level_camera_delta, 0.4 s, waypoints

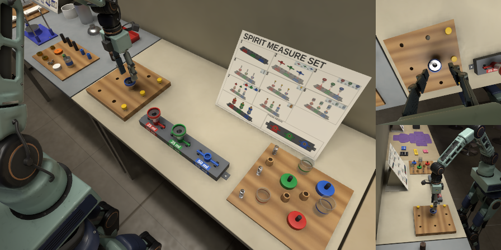R -285 617 769, 1 100 -1, 75 -1 -66, 63. Base. Camera 1587, -5 78 62, 100 6 0

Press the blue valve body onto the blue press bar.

R493507509501500500500 B500500500
